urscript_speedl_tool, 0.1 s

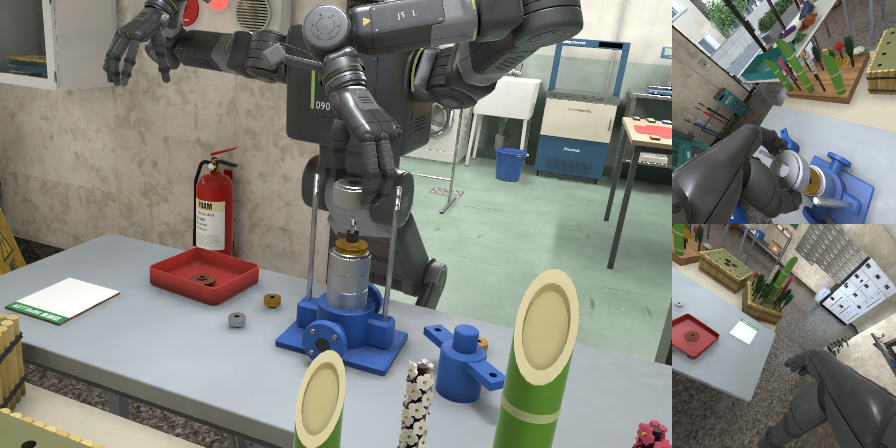R -377 132 1249, 0 100 0, -50 0 -87, 96, tips 15 -12 123, 21 106 124, 4 106 125, -13 107 122, -28 104 102. L 44 214 805, 1 100 0, -60 0 80, 52, tips 15 -12 124, 24 -80 125, 6 -79 125, -10 -42 56, -22 -42 51. Base. Camera 455, 2 31 95, 100 -7 0

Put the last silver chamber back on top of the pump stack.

speedl(in_tool([0.002, -0.003, -0.001, 0.00, 0.00, 0.00]), a=5) # right
rq_move(0) # right
set_thumb([0.000, 0.000, 0.000]) # right
set_index([0.000, 0.000, 0.000]) # right
set_middle([0.000, 0.000, 0.000]) # right
set_ring([0.000, 0.000, 0.000]) # right
set_little([0.000, 0.000, 0.000]) # right
speedl(in_tool([0.000, 0.000, 0.000, 0.00, 0.00, 0.00]), a=5) # left
rq_move(156) # left
set_thumb([0.000, 0.000, 0.000]) # left
set_index([0.000, 0.000, 0.000]) # left
set_middle([0.000, 0.000, 0.000]) # left
set_ring([0.000, 0.000, 0.000]) # left
set_little([0.000, 0.000, 0.000]) # left
set_base([0.000, 0.000, 0.00])
